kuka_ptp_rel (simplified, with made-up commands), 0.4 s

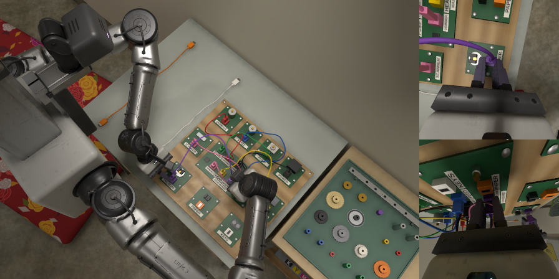R joints 79 87 -93 124 106 -67 -65, 354 -362 54, -4 43 -90, -99 -10 0, 17. L joints 96 -13 -109 127 42 -59 72, 211 -198 58, 16 -59 -79, -99 -10 -12, 17. Torso joints 226. Base. Camera 106 -503 1185, 24 25 -94, 75 -66 1

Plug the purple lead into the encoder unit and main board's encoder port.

R: PTP_REL {A1 -0.02, A2 0.05, A3 -0.02, A4 0.08, A5 -0.02, A6 0.03, A7 0.02}
R: GRIP(0.0)
L: PTP_REL {A1 -0.78, A2 -0.35, A3 -0.62, A4 -0.05, A5 -0.93, A6 -0.40, A7 0.41}
L: GRIP(0.0)
